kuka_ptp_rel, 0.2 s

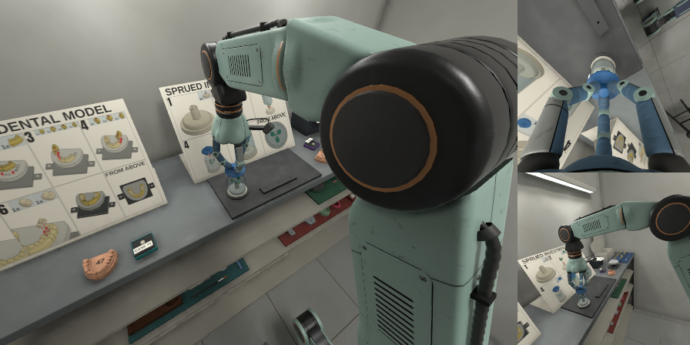R joints 1 6 82 1 80 -117, 479 -6 114, 0 1 -100, -43 90 1, 12, tips 0 -14 146, 13 7 146, -12 7 146. Torso joints 70. Base. Camera 79 165 462, 64 -40 -66, -53 -85 0

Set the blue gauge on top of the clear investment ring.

PTP_REL {A1 0.14, A2 0.11, A3 0.84, A4 0.03, A5 -0.95, A6 -0.16}
GRIP(0.0)
